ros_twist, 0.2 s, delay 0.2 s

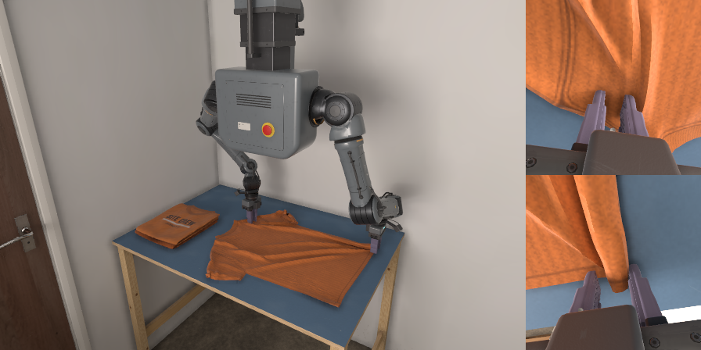R 359 -320 21, 0 0 -100, 100 1 0, 35. L 289 292 14, 0 0 -100, -99 16 0, 20. Base. Camera -1010 -651 892, 77 52 -37, 55 -83 -1

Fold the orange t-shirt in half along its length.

right_twist: {linear: {x: 0.000, y: 0.001, z: 0.021}, angular: {x: 0.00, y: 0.00, z: 0.00}}
right_gripper: {position: 0.035}
left_twist: {linear: {x: 0.000, y: 0.000, z: 0.000}, angular: {x: 0.00, y: 0.00, z: 0.00}}
left_gripper: {position: 0.020}
cmd_vel: {linear: {x: 0.000, y: 0.000}, angular: {z: 0.00}}
